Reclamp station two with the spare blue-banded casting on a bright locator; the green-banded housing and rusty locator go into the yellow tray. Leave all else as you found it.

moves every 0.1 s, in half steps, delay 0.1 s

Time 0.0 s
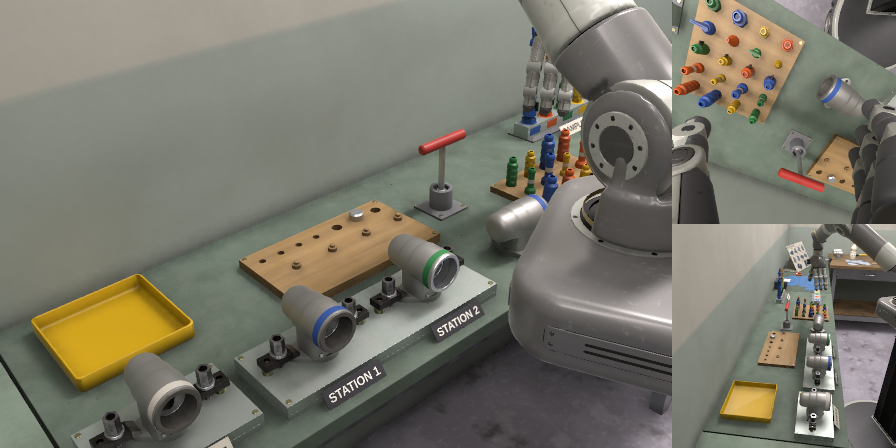C530 R597617571500600500455500411152t500408676i530590678m500590678r470590678e545519492

hold
R500498500
Re501504499
Re501508496
Re503514494
Re503516491
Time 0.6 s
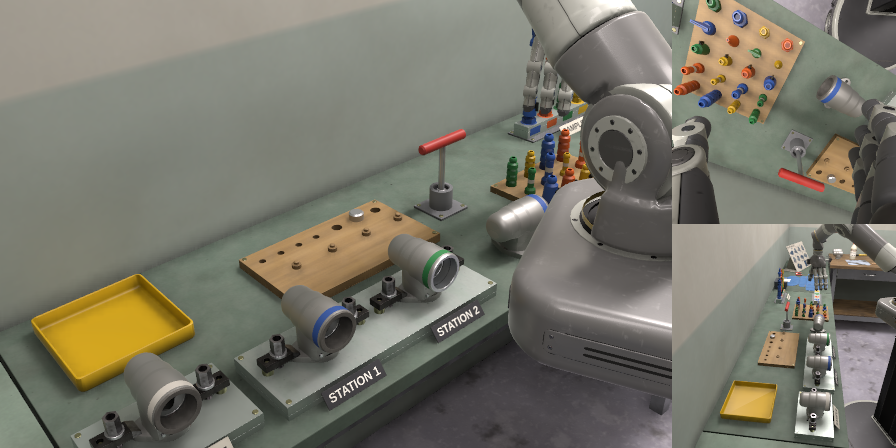C530 R597617571500600500455500411152t500408676i530590678m500590678r470590678e545521491

Re504520490
Re504522490
Re504524490
R500498500e505526491
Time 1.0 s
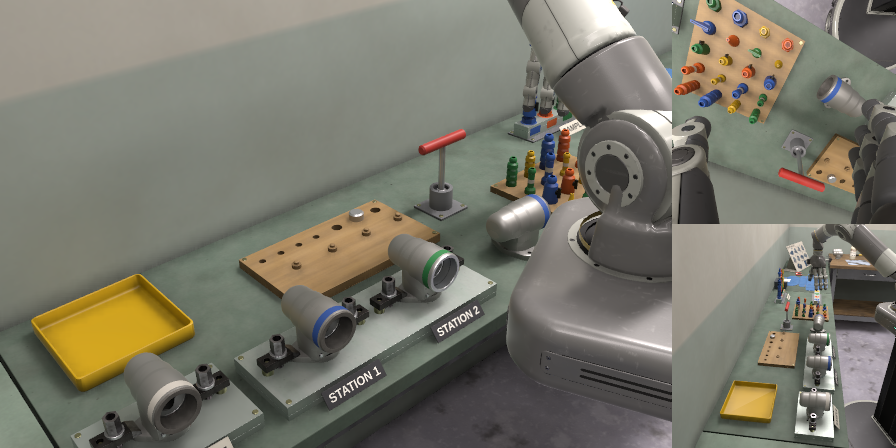C530 R597617571500600500454500411152t500408676i530590678m500590678r470590678e546525489

Re507526490
Re507526490
Re505526491
R500500500e506524494
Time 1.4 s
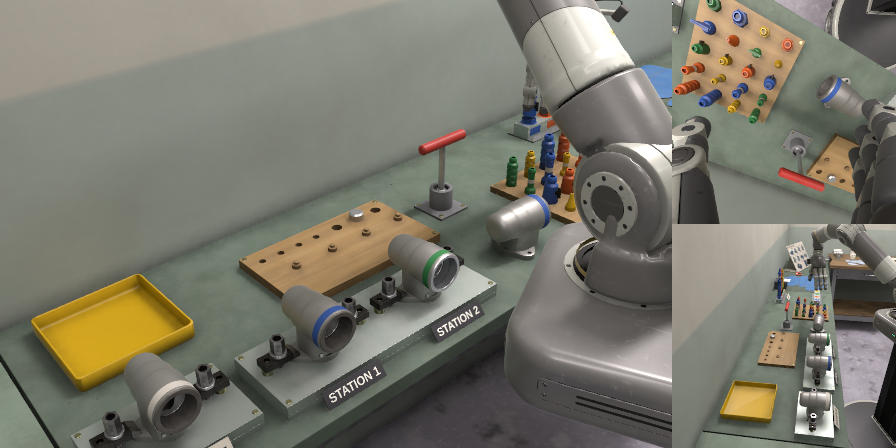C530 R597617571500600500455500411152t500408676i530590678m500590678r470590678e548531487

R500502500e506522494
Re504518496
hold
Re501506499
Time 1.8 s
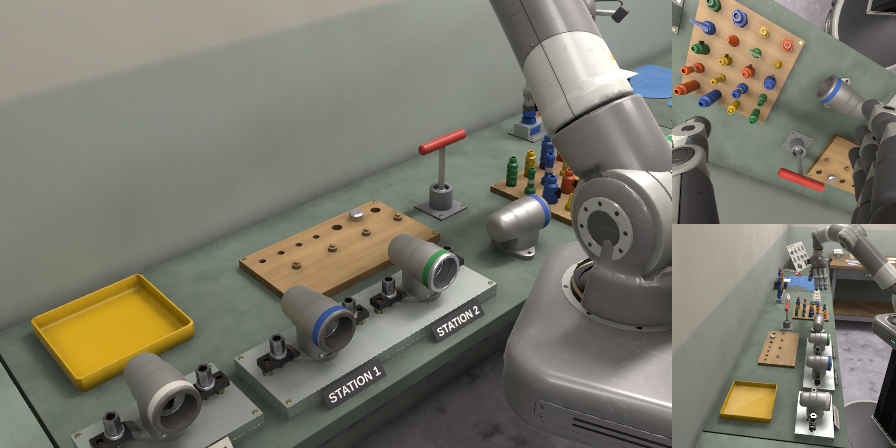C530 R597617571500600500455500411152t500408676i530590678m500590678r470590678e548535486

hold
hold
hold
hold
